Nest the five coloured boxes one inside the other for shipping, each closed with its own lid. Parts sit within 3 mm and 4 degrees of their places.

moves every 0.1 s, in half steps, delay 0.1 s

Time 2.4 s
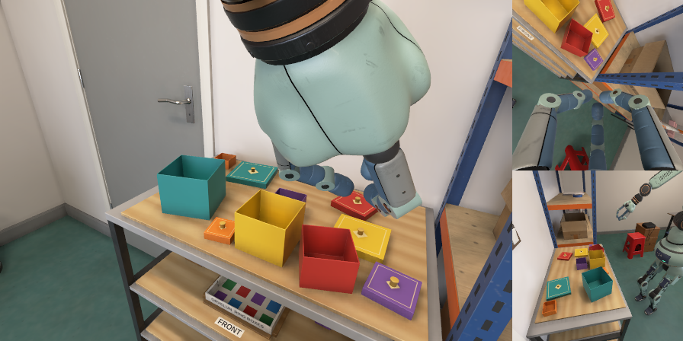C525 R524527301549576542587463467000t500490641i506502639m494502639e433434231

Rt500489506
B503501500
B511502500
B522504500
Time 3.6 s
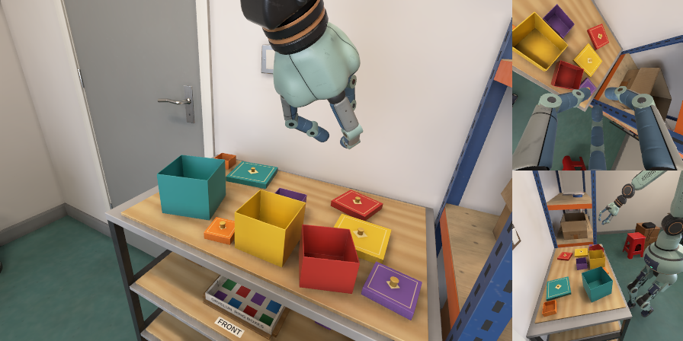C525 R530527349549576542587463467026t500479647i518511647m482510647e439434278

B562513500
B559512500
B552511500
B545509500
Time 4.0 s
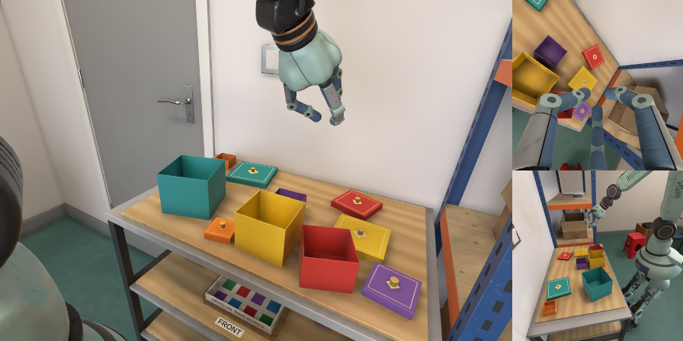C525 R533527373549576542587463467026t500479647i518511647m482510647e442434299

B538508500
B529506500
B519504500
B508502500
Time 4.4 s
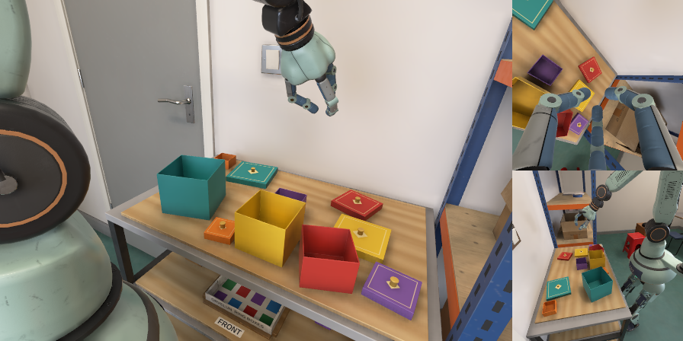C525 R536527390549576542587463467026t500479647i518511647m482510647e444434318

hold
hold
hold
hold
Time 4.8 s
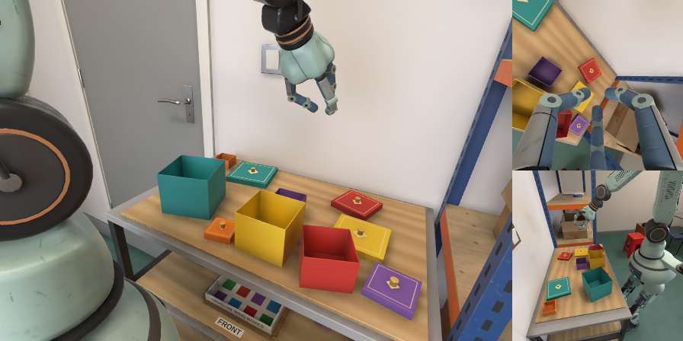C525 R535527389549576542587463466026t500479647i518511647m482510647e444434318

hold
hold
hold
R492518493495500507500
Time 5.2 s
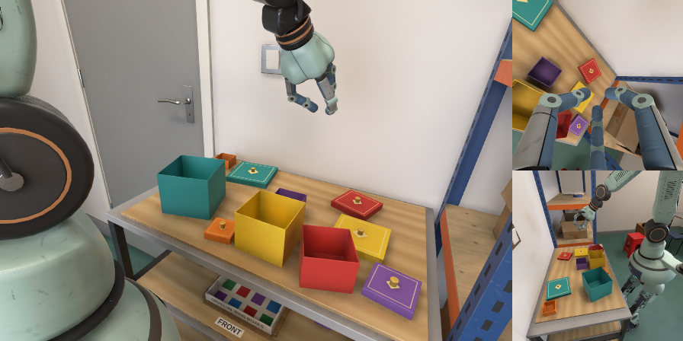C525 R535527389549576542587463466026t500479647i518511647m482510647e444434318

R481536485489500514500
R472554476483500520500
R465568471479500526500
R462576468479500529500
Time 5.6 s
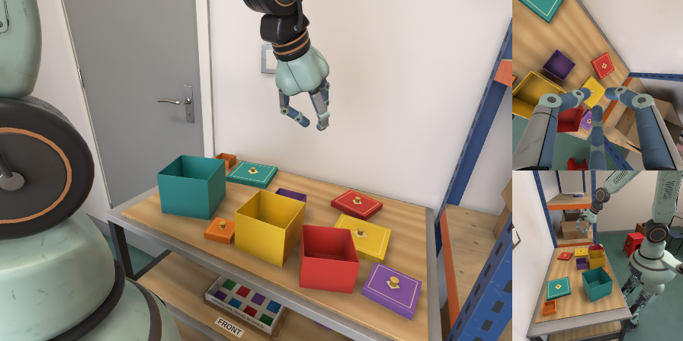C525 R529539384537587533591472470026t500479647i518511647m482510647e448435321

R459578467477498530500
R459578467476498528500
R461580466476500528500
R462574470476500528500
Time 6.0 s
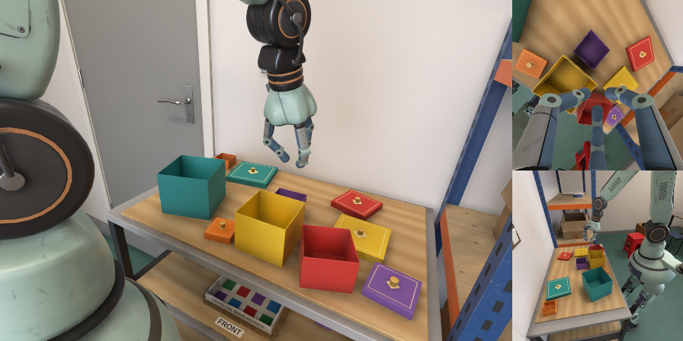C525 R520557376517597516596487475026t500479647i518511647m482510647e457437328

R466568472477500525500
R473554478482500518500
R480538483487498513500
R485526487491500509500
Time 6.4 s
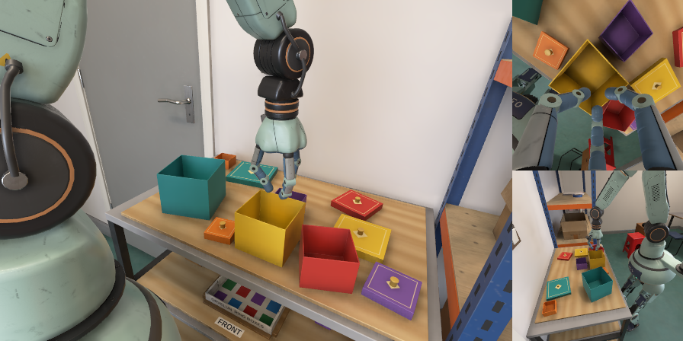C525 R513569371503600502597498476026t500479647i518511647m482510647e465440335

R492516493495500507500
R496508497
hold
hold
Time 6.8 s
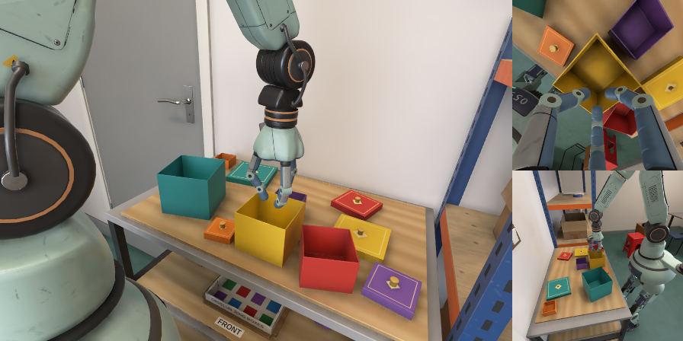C525 R512571370500600500597500476026t500479647i518511647m482510647e467441337

hold
hold
R500522500
R500544500
R501558502
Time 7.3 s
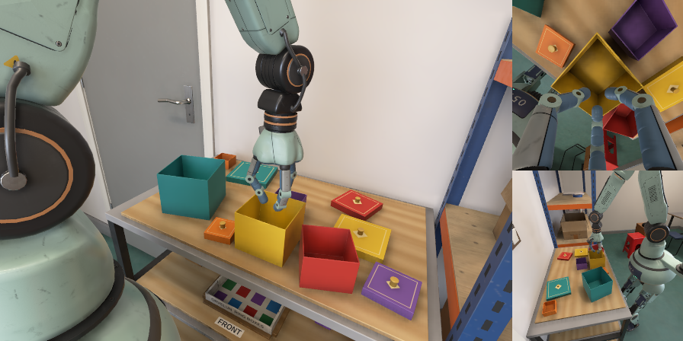C525 R512576369500600500597500476026t500479647i518511647m482510647e470443339

R501560502
R500556500
R500548500
R500536500
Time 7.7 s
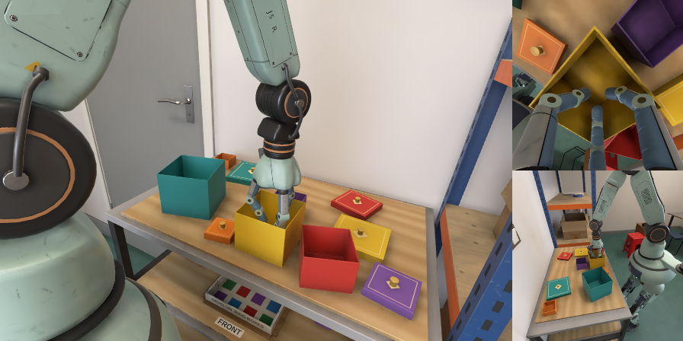C525 R512588370500600500597500476026t500479647i518511647m482510647e478449346

R500524500
hold
hold
R500500500
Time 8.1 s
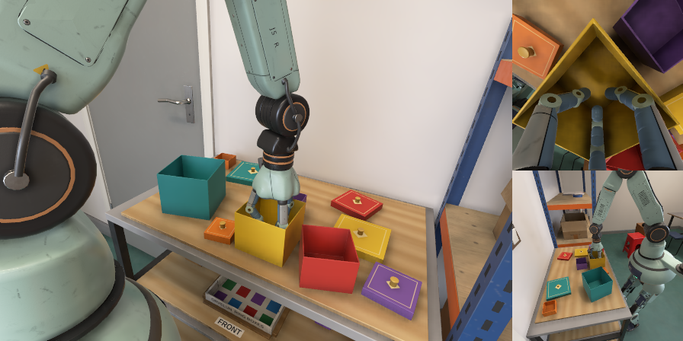C525 R512592370500600500597500476026t500479647i518511647m482510647e480451348

hold
Rt500494500i504502500m495503500
Rt500493500i506503500m494504500
hold
hold
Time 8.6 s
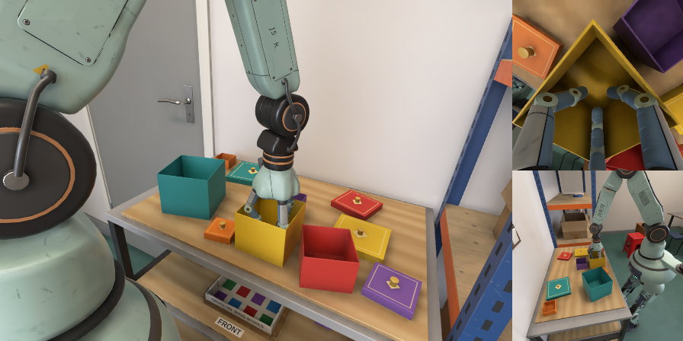C525 R512592370500600500597500476037t500473647i523513647m477513647e480451348

hold
Rt500498500m498502500
Ri502501500
R500494500
R500486500t500497500m498503500
R499478498i502502500m497503500
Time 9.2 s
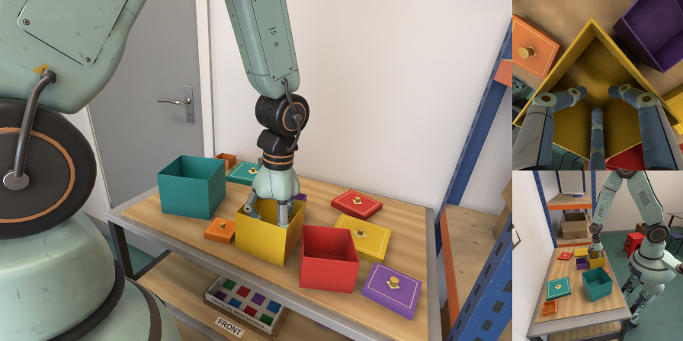C525 R512591370500600500597500476037t500473646i524513647m477512646e480450348

R497472499
R500466500m496504500
R500462500t500496501
R500462500i503502500m495505501
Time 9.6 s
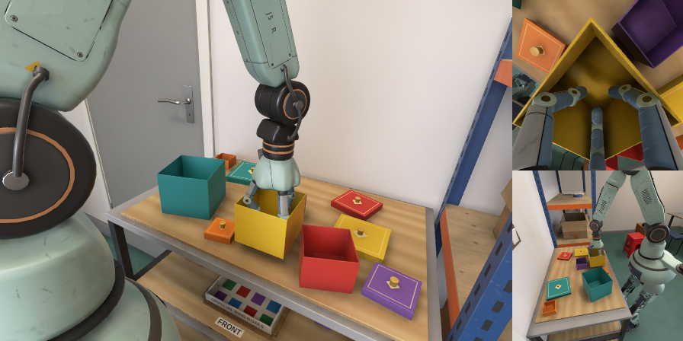C525 R512585370500600500597500476036t500473646i523514647m478512646e476447344

R500468500
R500482500t500496500m495506501
Ri504502500m495506501
Rm494506501
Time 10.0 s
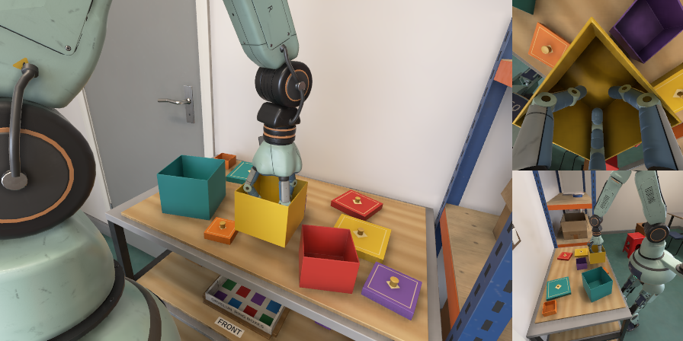C525 R512579370500600500597500476037t500473647i523514646m477512646e471444341

hold
R498494501i505502501m494506501
R497472504t500495501
R492450506m494507501
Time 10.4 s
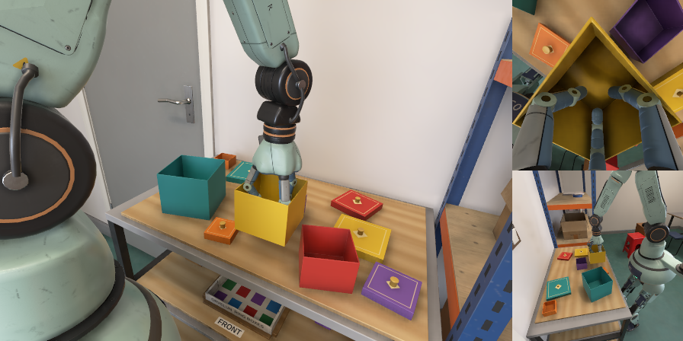C525 R512576370500600500597500476037t500473646i523514646m477513647e470443339

R477442516499498498500t500494500i505502500m493507500
R462442528499494498500
R446448540500488500500
R435458548501486502500i506503501
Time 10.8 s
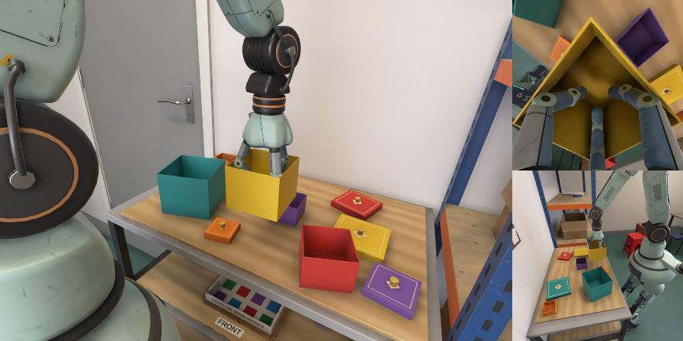C525 R504564376501600500598499481036t500474646i523513646m478513646e459438333

R425470555501486502500t500493501m492508501
R419480561501486502500t500492501i507503501m491508501
R416488564500486500500m491509501
R416496564499484503500t500492501m491509501
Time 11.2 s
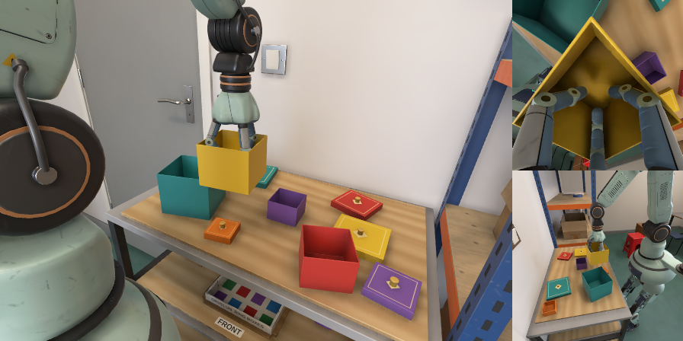C525 R486559389501600500600499492037t500473646i524514646m477513646e453437332

R421500562499486503500m490509501
R429500555501488502500t500492501i507503501
R443500542501490502500m490510501
R459500530501492502500
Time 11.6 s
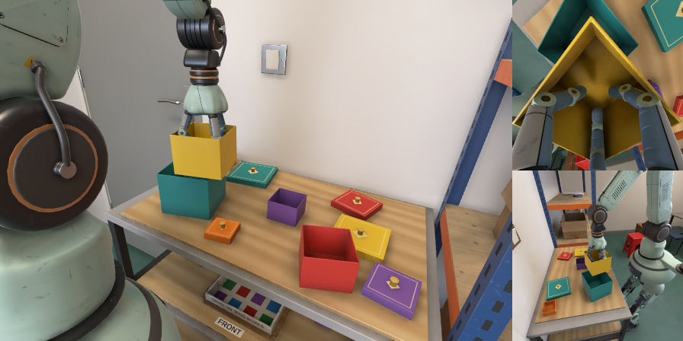C525 R471558400501600499600499501038t500472647i524514647m477513647e452438337

R473500522
R484500513501498502500t500492500m490510500
R492500506501498502500m489510500
hold
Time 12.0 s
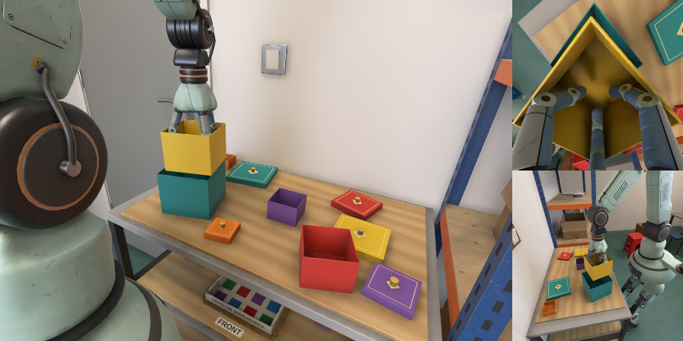C525 R467558403500600499600500503038t500473647i524514647m477513646e451439339

Rm488511501
hold
Rt500491501i507503500m488512501
hold
Rt500490501m488512500
hold
R499500503i507504501m487512501
R491504513i508504501m486513501
R481510525
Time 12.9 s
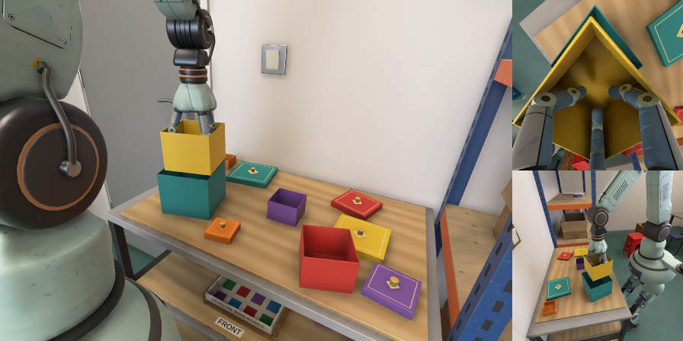C525 R466559404500600500600500504038t500472647i524514647m477513647e451439340

R481516525500502500500
R487520520m486513500
R492532511
R496546502m486514500
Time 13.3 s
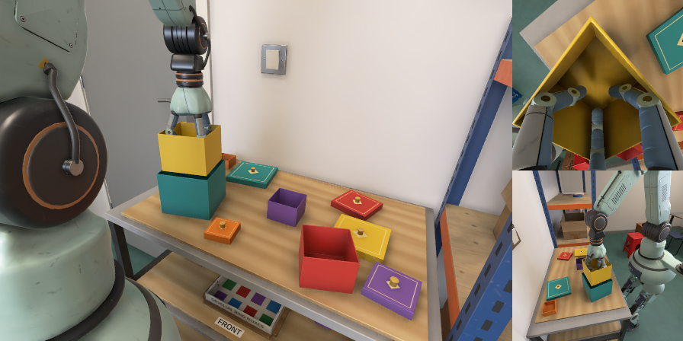C525 R463562409500600500600500503039t500472647i524514647m477513647e451441344

R500558500
R503562501t500490500i508504500
R502564499
R499562498m485515500
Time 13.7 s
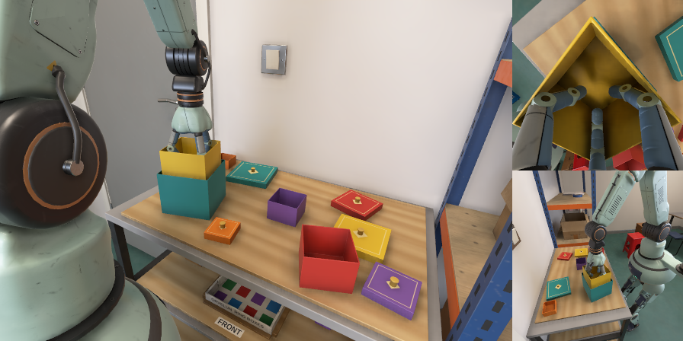C525 R463576409500600499600500503038t500473646i524514646m477513646e453447355

R499558498
R500550500t500488501
R500536500i509505501
R500524500m484516500
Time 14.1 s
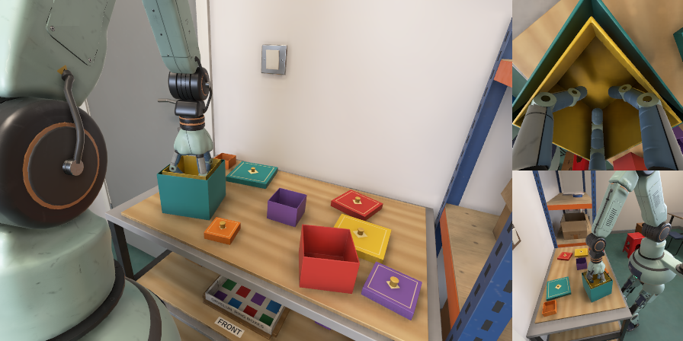C525 R463587409500600499600500503037t500473646i523514646m477513646e455451362

R500516500t500488501i510505501
R500510500
R500504500t500488501
Rm483517500
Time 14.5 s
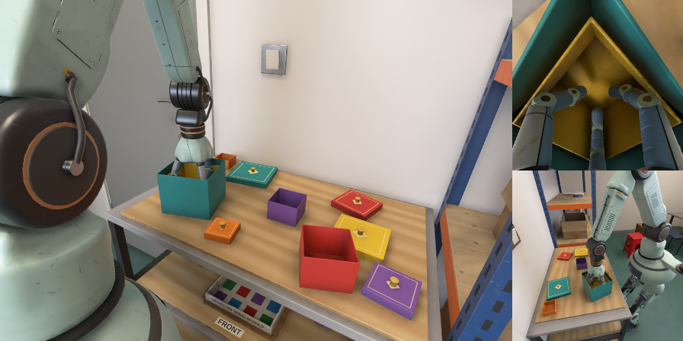C525 R463591409500600500600500503038t500472647i524514647m477513646e455453365

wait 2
Rt500502500i499499501m500502501
Rt500505500i497498500m503499500
Rt500505500i496497500m505498500
Rt500501499i498499499m502499499
Rt500512495i484491493m515491493
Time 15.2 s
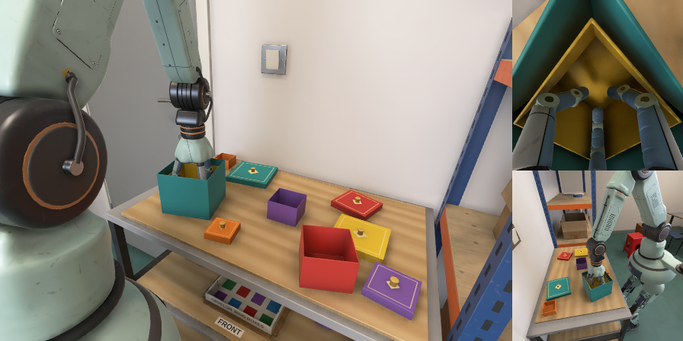C525 R463591409500600500600500503031t500477647i521512647m480512647e455453365

Rt500502500i497498500m502498500
Rt500508497i490494495m510494495
Rt500496502i504502502m496502502
R500498500i505503502m495503502
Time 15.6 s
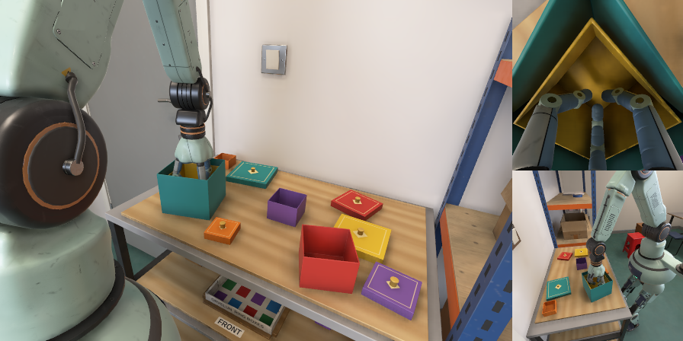C525 R463591409500600500600500503013t500483644i512507643m488507643e455453365

R500496500
R500492500m497502502
R500486500
R500472500
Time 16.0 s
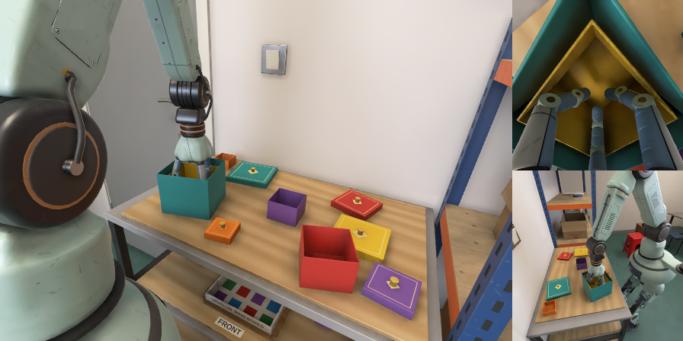C525 R463589409500600500600500503026t500479646i518510646m482511647e455452364

R500454500
R500436500
R500418500
R500420500
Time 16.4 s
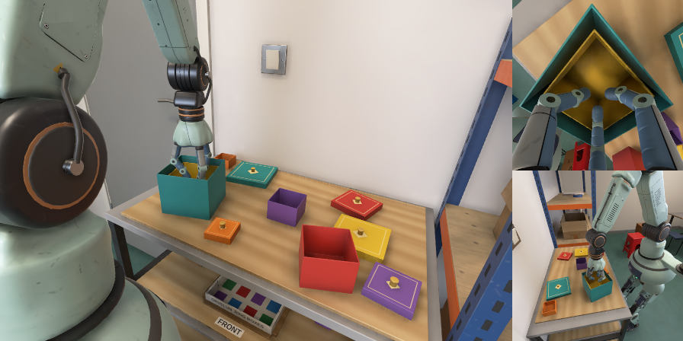C525 R463576409500600500600500503026t500479646i518511646m482511647e453446354

R500434500
R500460500
R500482500
hold
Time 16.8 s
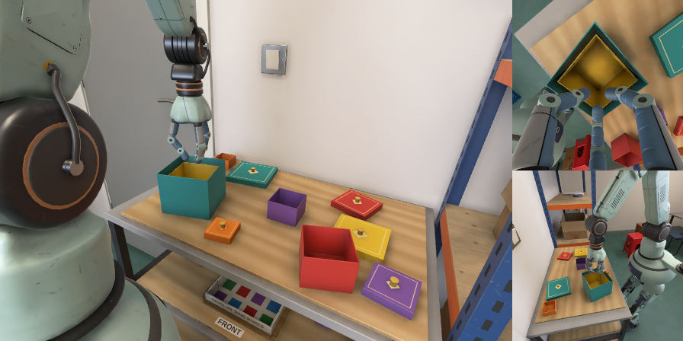C525 R463566409500600500600500503026t500479646i518511646m482511647e452442347

hold
R520502486t500504501i497498501m505497500
R540502469500498500500
R561500452t500505500i496498500m505497500
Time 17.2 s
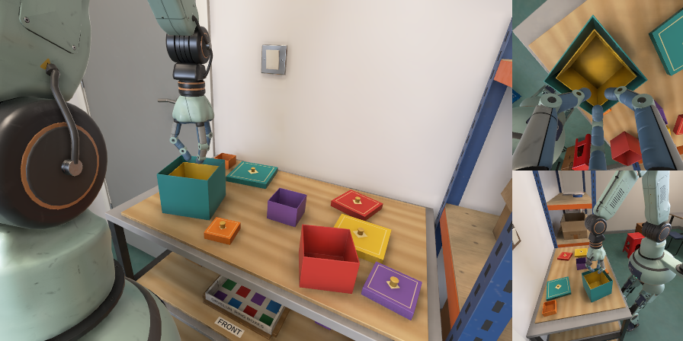C525 R467566406500600500600500504021t500482647i517510647m485509647e453442345

R577500439500496500500t500506500i495497500m505497500
R583502434t500506500i495497500m505497500
R584502431499496498500t500506500i495497500m505497500
R586506430t500506499i495497499m505497499
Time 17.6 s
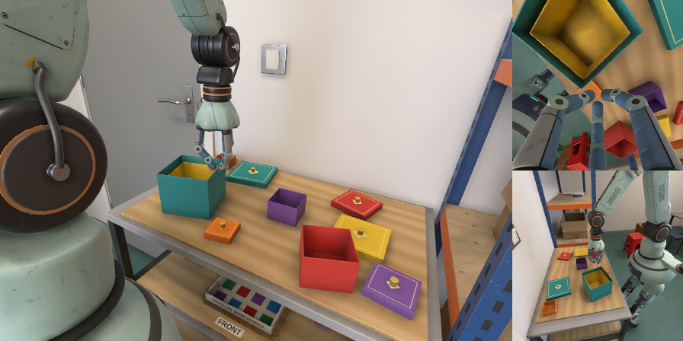C525 R482566394499600500600501506009t500488647i512507647m490506647e455440340

R587512432499496498500t500506499i495497499m505497499
R587516432t500505500i495497500m505497500
R587518432499498498500t500504500i496498500
R585518433499496498500t500502499i497499499m503498499
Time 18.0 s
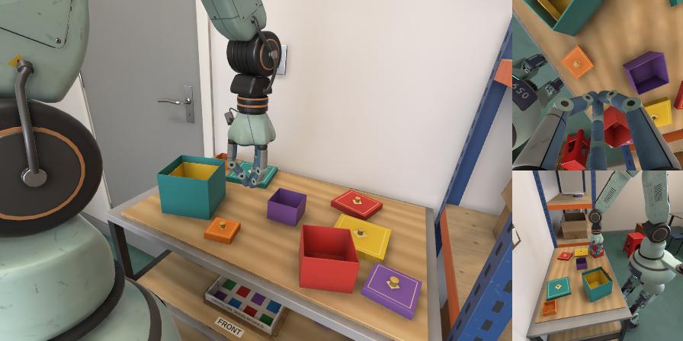C525 R501569379500600500600500508000t500493648i508504648m493504648e461440337

R587518432499496498500t500506497i493496496m507496496
R585518433499496498500m507495496
R586520435
R583520438499496498500
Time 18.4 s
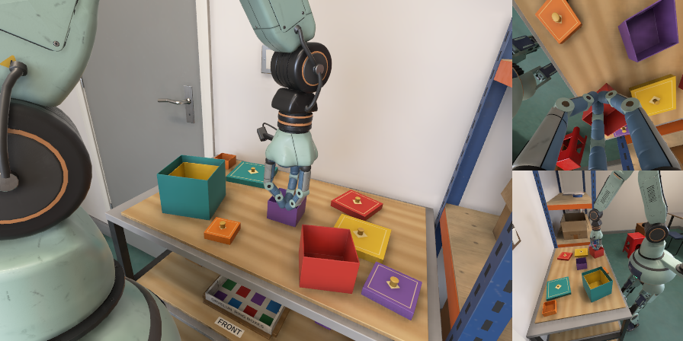C525 R523573362500600501599500511000t500493647i507504647m494504648e473443336

R576518442
R561512452
R546508466499498498500m506496496
R530506479
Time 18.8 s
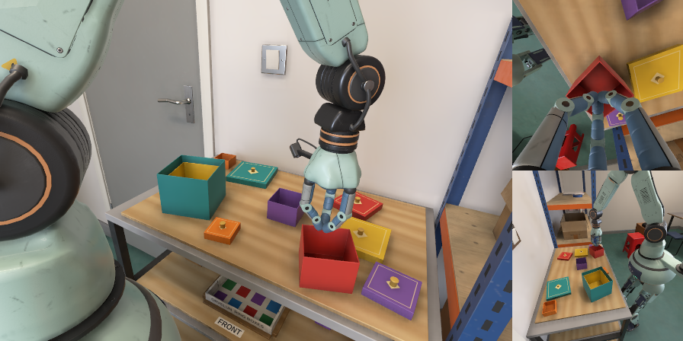C525 R536576351500600501599500513000t500493647i507504647m494504648e482446334

R518506487
R508502494
hold
R500500500m506497497
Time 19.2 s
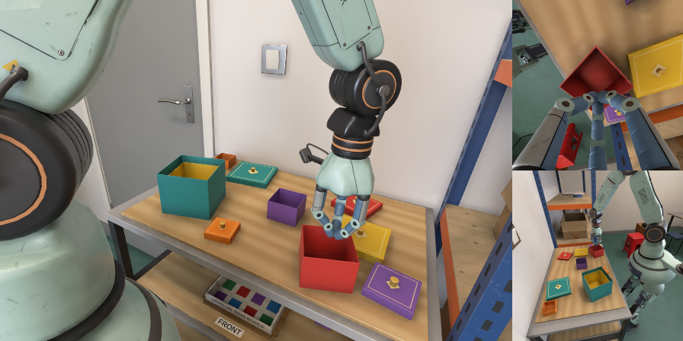C525 R539577349500600500599500513000t500493647i507504647m494504648e484447334

Rt500505498
hold
Rt500504497
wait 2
R500522500
R502544499
R502558499
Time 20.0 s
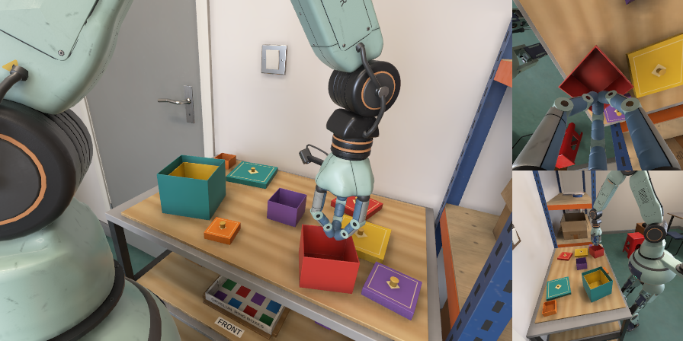C525 R539580349501600500599499513000t500493647i507504647m494504648e487449335

R500560500i494497497
R500558500500500500500
R500548500
R500534500
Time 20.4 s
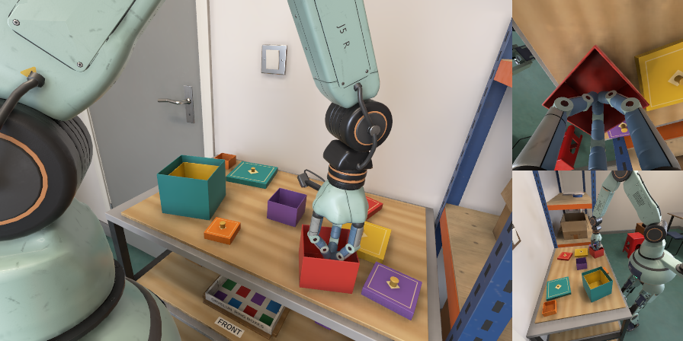C525 R539591349500600500599500513000t500493647i507504647m494504648e494454338

R500522500
R500512500
hold
hold
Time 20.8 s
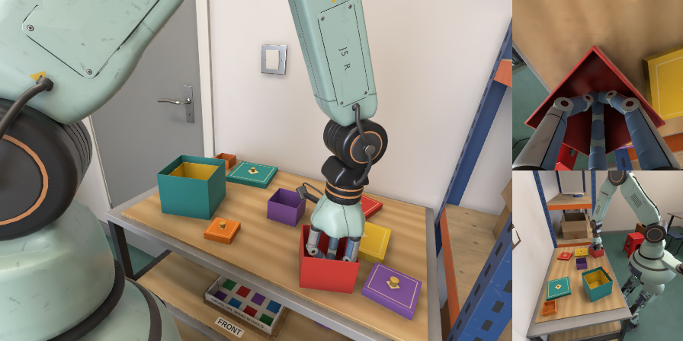C525 R539597349500600500599500513000t500493647i507504647m494504648e497458339

Rt500504498i495497497
Rt500501499i497498498m502499498
Rt500495500i502501499m497502499
Rt500492499i505503499m493505499
Rt500493500i505503500
hold
Rt500495501i504502501m495505502
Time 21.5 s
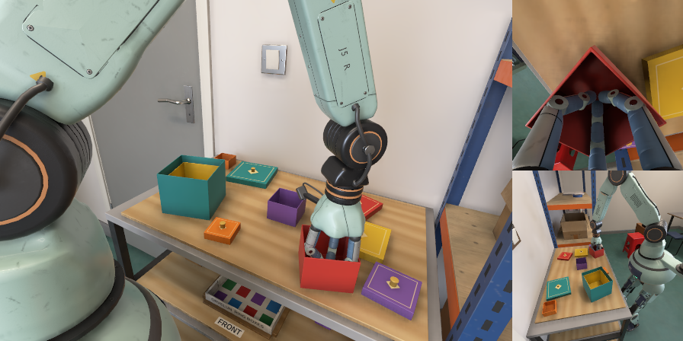C525 R539597349500600500599500513004t500489645i509505646m492504645e497458339

R500494500i504503501m494506502
R500488500t500494502i505503502m493506503
R499478498m492507502
R499470498i506504502m492507503
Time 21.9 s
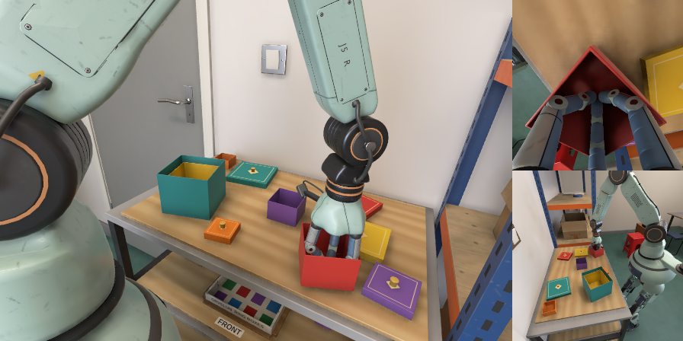C525 R539594349500600500599500513006t500488646i510506646m491504645e496456338

R500464500t500494502i506503501m491507503
R498462501t500494502i507503501m490508503
R500464500t500493502i508504501m490509503
R500470500i509504502m489509503
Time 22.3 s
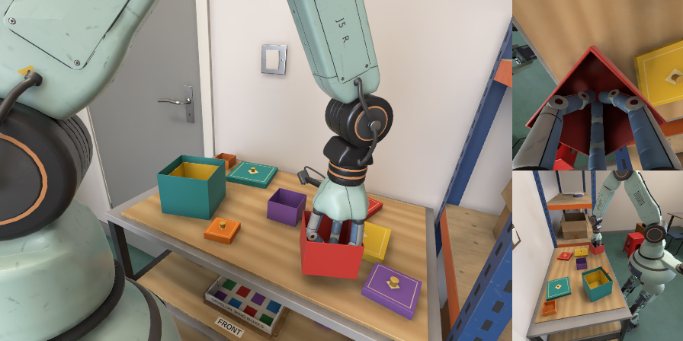C525 R539586349500600500599499513006t500487647i509506645m491504645e490451336

R500482500m488510503
R500494500t500493501i511505503m488510504
Rm487511504
Rt500492501i512506503m486511504
Rt500491502i513506504
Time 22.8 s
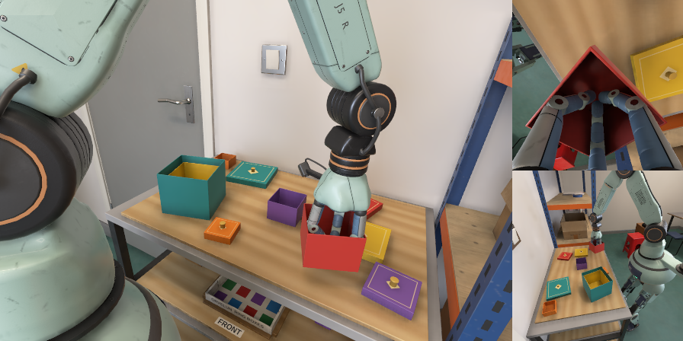C525 R539584349500600500599500513006t500488646i510506646m491505646e489450336

Rt500490502m485512503
Ri514507503
Rt500489503m484513504
Rt500488503i514506503m483514504
Rt500487503i515507503m482514504
Ri516507504m482514504
Rt500487503m481515504
Rt500486503i516508504m480515504
R490496507i516508503m480516504
R471488523i516508503m479516504
R451478540500502500500t500486503i517508503m478516504
R436472550t500485503m478517504
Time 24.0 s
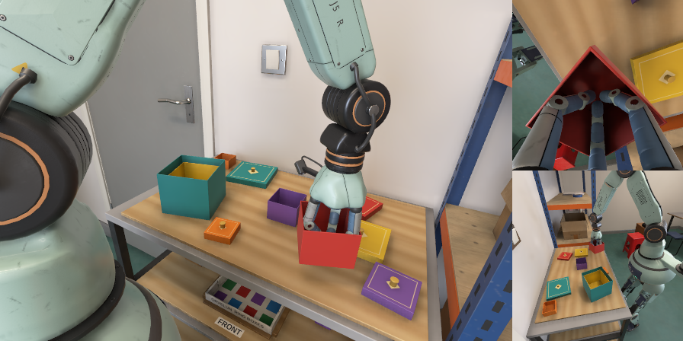C525 R535582353500600500599500513007t500488646i510506646m491505646e484448337

R428470554498502501500i518508503m477517504
R426468557t500485502m476518503
R425468560501504502500t500484502
R425468560i519509503m475519504
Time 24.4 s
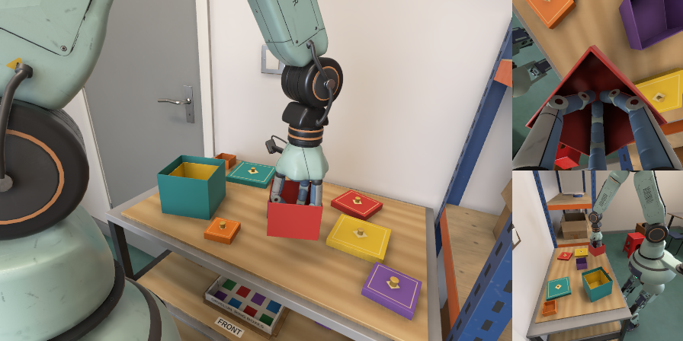C525 R519575365501600499599499511006t500488646i510506646m491504645e471443338

R425468560501502502500t500482503i520509503m473520504
R425468560500502500500m472521505
R425468560500504500500t500481504i521510504
R423472561501504502500t500480504i522510504m471522504
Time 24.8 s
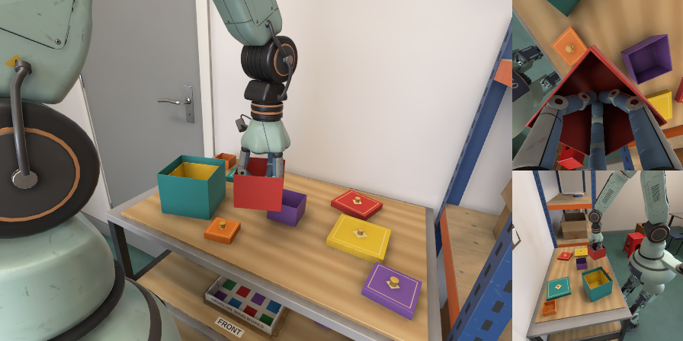C525 R502568378501600499600499509005t500489645i509506645m491505645e460440337

R424478563t500479504i523510504
R424486563501502502500
R422494564501504502500t500479504i524511504
R422498564t500478504m472522504
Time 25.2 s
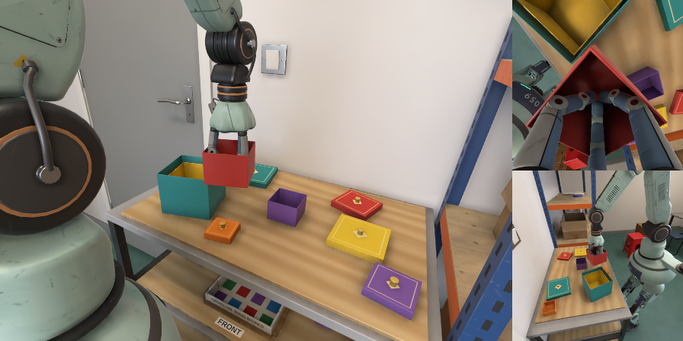C525 R485564392501600499600499506006t500488646i510506646m491505645e455439338

R424498563501502502500i524511503
R430498557501502502500t500478503i525511503
R443500547501502502500i525511503
R459500534i526510504
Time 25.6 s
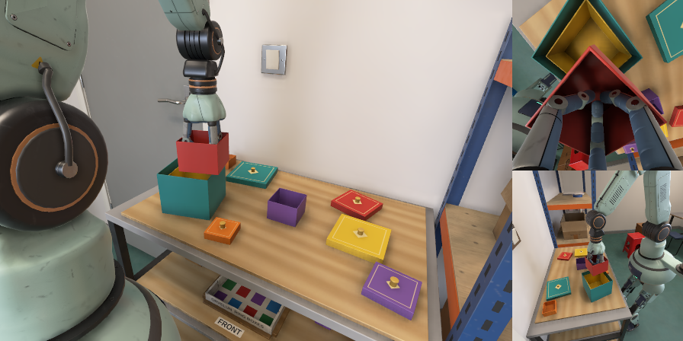C525 R469564404501600499600499505007t500487647i509508646m492504645e452441344

R472500525i527509504
R481500516t500478503
R489500510i528509503
R496500504
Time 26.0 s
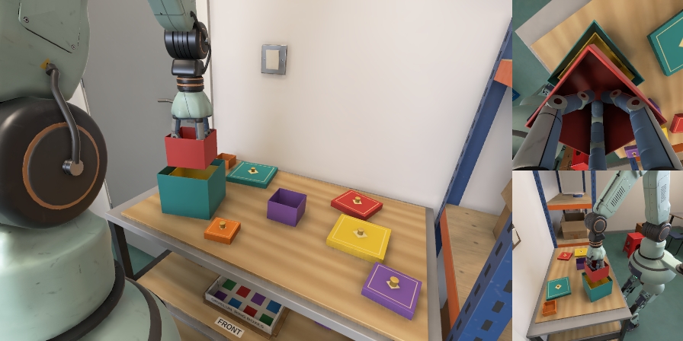C525 R463564409500600500600500504007t500487646i510508646m492504645e451442346

R498500501500502500500i528509503m471523504
Rt500478503
Ri529509503
hold
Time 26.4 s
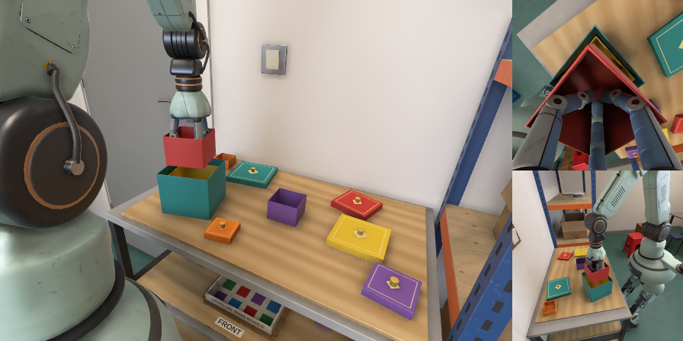C525 R462564410500600500600500504007t500486646i511507646m493504645e451442346

Ri530509503
Ri530509503m471524504
Rt500478503
R502510499i530509503
R502530499500502500500i531509503
R502550499
R501562502
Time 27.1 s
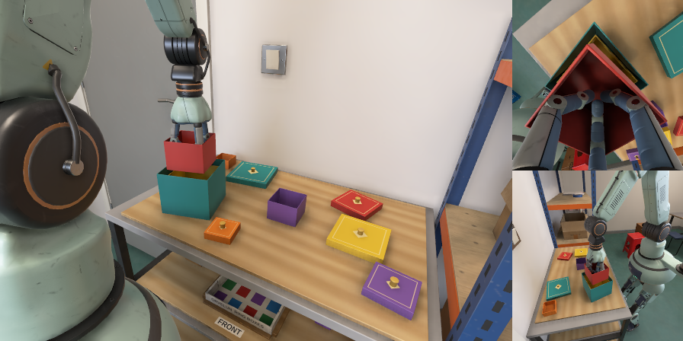C525 R463568409500600499600500503007t500486646i511507646m494504644e452443348

R500566500i531509503m470524505
R500570500
R500570500t500477504
R500564500t500477503
